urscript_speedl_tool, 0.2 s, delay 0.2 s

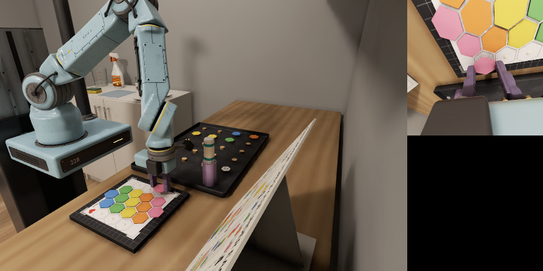R -107 363 523, 1 100 0, -88 1 48, 34. Base. Camera 1184, -1 39 92, 100 2 0

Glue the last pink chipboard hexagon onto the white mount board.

speedl(in_tool([0.010, 0.000, 0.047, 0.00, 0.00, 0.00]), a=5)
rq_move(145)
set_base([0.000, 0.000, 0.00])
